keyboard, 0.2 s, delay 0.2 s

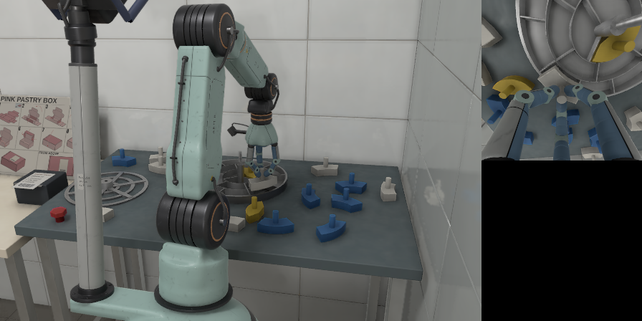R 49 517 1195, 0 100 0, 78 0 62, 9, tips 0 -12 146, 10 7 147, -11 7 146. Base. Camera 600, -1 37 93, 100 2 0

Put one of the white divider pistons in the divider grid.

> f7 s1 x9
